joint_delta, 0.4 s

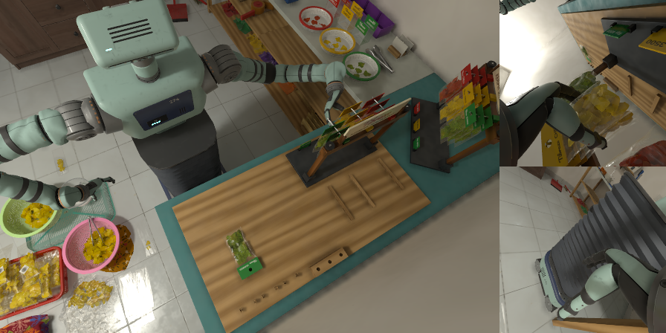R joints -20 99 -47 123 -75 35 38, 63 -378 696, 1 0 -100, -50 87 -1, 81, tips 13 -10 103, 18 89 104, 3 90 105. L joints -6 45 53 96 -91 89 13, 399 557 979, 97 9 -22, -9 100 0, 72, tips 13 6 104, 18 -83 105, 3 -75 105. Torso joints 203. Base. Camera 663 -43 1749, -33 24 -91, 51 86 4

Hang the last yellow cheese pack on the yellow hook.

L506500493496498495499485t499491502i500505501m500502500 B500500500
